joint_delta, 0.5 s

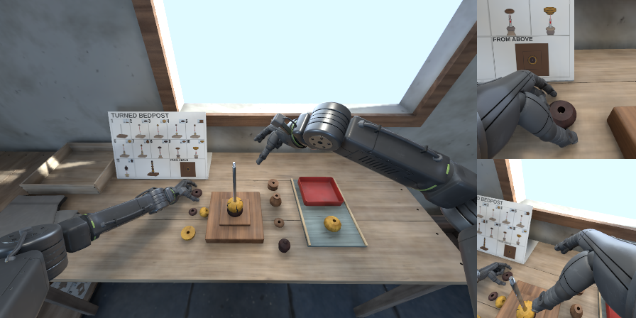R joints 76 46 -67 117 58 -65 86, 537 -56 1108, 4 58 -82, 100 -6 0, 81, tips 13 -9 103, 19 84 106, 5 88 105, -9 34 55, -18 32 51. L joints 52 41 -85 70 27 -11 100, 631 182 794, 20 -62 -76, -96 -27 -3, 43, tips 13 -1 104, 13 -77 106, 5 -36 62, -8 -34 55, -18 -32 50. Torso joints 756. Base. Head 0 42. Camera 138 1 1433, 74 0 -67, 0 -100 0

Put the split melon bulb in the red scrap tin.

R346524432472361665475500t500500500i500503499m500500500r500500500l501500500 L499499500498500501500501t500500500i500500500m500500499r500500499l500500500 B500500500 E499500
